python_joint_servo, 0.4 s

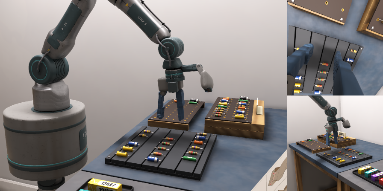R joints 25 31 103 1 39 87, 553 -239 68, 12 -4 -99, 91 -39 13, 61. Torso joints 161. Camera 392 -1283 394, 3 97 -23, 100 -3 -1
arm.servo_j([0.434, 0.536, 1.797, 0.023, 0.675, 1.519])
arm.gripper.move(0.061)
torso.move(0.161)

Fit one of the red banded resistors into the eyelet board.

arm.servo_j([0.556, 0.612, 1.732, 0.038, 0.663, 1.387])
